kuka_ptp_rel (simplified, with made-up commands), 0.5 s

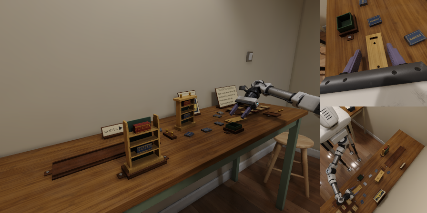R joints 77 76 -72 66 -59 103 -89, 707 -287 857, 7 76 -64, 100 -10 0, 64. Torso joints 552. Base. Camera 223 537 1142, 82 -52 -25, -54 -84 -4

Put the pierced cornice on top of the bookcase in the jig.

PTP_REL {A1 -0.35, A2 -0.92, A3 -0.73, A4 -0.78, A5 -0.97, A6 -0.54, A7 -1.16}
